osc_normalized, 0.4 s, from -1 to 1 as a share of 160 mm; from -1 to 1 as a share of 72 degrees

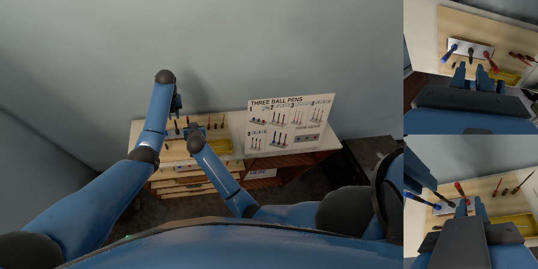R 583 -29 149, 79 0 -61, -1 -100 0, 22. L 633 61 184, 0 0 -100, 2 -100 0, 26. Base. Camera 98 -9 859, 52 -7 -85, -13 -99 0

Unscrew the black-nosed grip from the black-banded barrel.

[0.000, 0.000, 0.000, 0.000, 0.000, 0.000, 0.53, 0.000, 0.000, -0.193, 0.000, 0.000, 0.000, 0.44, 0.000, 0.000, 0.000]
